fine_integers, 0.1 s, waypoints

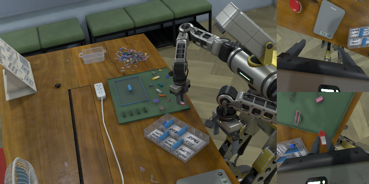R 300 -283 63, 0 -1 -100, -94 -34 0, 20. L 397 281 281, 0 0 -100, 0 -100 0, 110. Base. Camera 980 1119 1238, -25 -78 -57, -92 37 -10
29968,-28335,6314,25732,-17958,92,1995,39726,28136,28058,-31412,1,-7,11000,0,0,0

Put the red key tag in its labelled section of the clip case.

31697,-23305,7714,25754,-17974,51,5,39746,28075,28083,-31419,2,-5,11000,-97,3,-1
